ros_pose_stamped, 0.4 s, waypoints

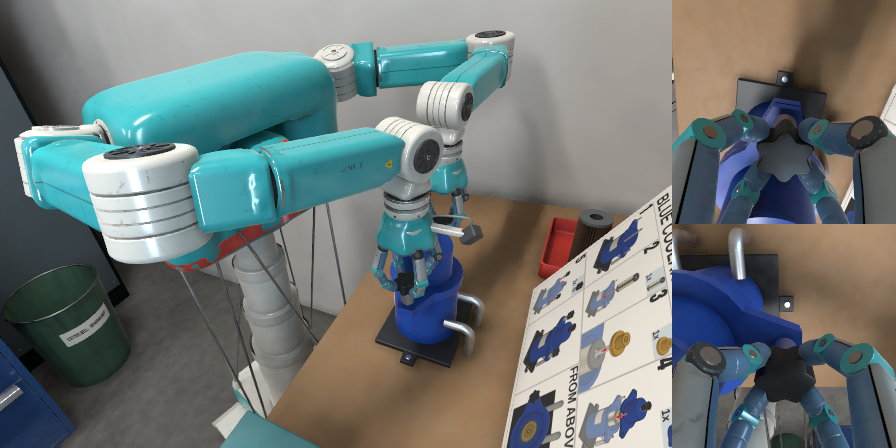R 427 21 184, -1 0 -100, -48 -88 1, 30, tips 0 -21 123, 22 0 123, 0 23 123, -22 0 123. L 376 188 183, 0 0 -100, 31 95 0, 30, tips 0 22 122, 22 0 122, 0 -21 122, -22 0 122. Base. Camera 713 -342 596, -64 54 -54, 69 71 -12
right_pose: {position: {x: 0.4270, y: 0.0210, z: 0.1843}, orientation: {x: 0.969, y: -0.248, z: -0.003, w: 0.002}}
right_gripper: {position: 0.0303}
right_thumb: {thumb_x: 0.0000, thumb_y: -0.0210, thumb_z: 0.1229}
right_index: {index_x: 0.0224, index_y: 0.0000, index_z: 0.1231}
right_middle: {middle_x: 0.0000, middle_y: 0.0227, middle_z: 0.1225}
right_ring: {ring_x: -0.0217, ring_y: 0.0000, ring_z: 0.1226}
left_pose: {position: {x: 0.3758, y: 0.1883, z: 0.1829}, orientation: {x: -0.158, y: -0.987, z: -0.001, w: 0.001}}
left_gripper: {position: 0.0301}
left_thumb: {thumb_x: 0.0000, thumb_y: 0.0222, thumb_z: 0.1218}
left_index: {index_x: 0.0224, index_y: 0.0000, index_z: 0.1221}
left_middle: {middle_x: 0.0000, middle_y: -0.0213, middle_z: 0.1221}
left_ring: {ring_x: -0.0223, ring_y: 0.0000, ring_z: 0.1220}
base: {forward: 0.0000, left: 0.0000, turn_left: 0.000}

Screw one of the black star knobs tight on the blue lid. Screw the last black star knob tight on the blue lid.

right_pose: {position: {x: 0.4274, y: 0.0214, z: 0.1847}, orientation: {x: 0.962, y: -0.273, z: -0.002, w: 0.002}}
right_gripper: {position: 0.0154}
right_thumb: {thumb_x: 0.0000, thumb_y: 0.0037, thumb_z: 0.1090}
right_index: {index_x: -0.0123, index_y: 0.0000, index_z: 0.1012}
right_middle: {middle_x: 0.0020, middle_y: -0.0102, middle_z: 0.1017}
right_ring: {ring_x: 0.0103, ring_y: -0.0010, ring_z: 0.1016}
left_pose: {position: {x: 0.3767, y: 0.1884, z: 0.1846}, orientation: {x: -0.353, y: -0.936, z: 0.000, w: 0.001}}
left_gripper: {position: 0.0156}
left_thumb: {thumb_x: 0.0000, thumb_y: 0.0015, thumb_z: 0.1107}
left_index: {index_x: -0.0076, index_y: 0.0020, index_z: 0.1031}
left_middle: {middle_x: -0.0010, middle_y: 0.0077, middle_z: 0.1050}
left_ring: {ring_x: 0.0087, ring_y: 0.0020, ring_z: 0.1031}
